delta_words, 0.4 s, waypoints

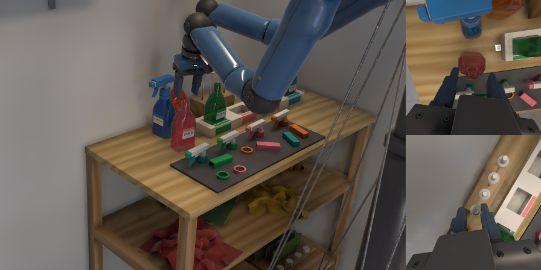R 52 615 1814, 3 90 43, 100 0 -9, 27. L -6 630 1551, -9 98 18, 89 0 46, 50. Base. Camera 828, 3 45 89, 100 -7 0

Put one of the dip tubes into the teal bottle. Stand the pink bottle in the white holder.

R right 1 down 32 near 1 tipaway 1 L left 1 down 37 near 1 B500500500
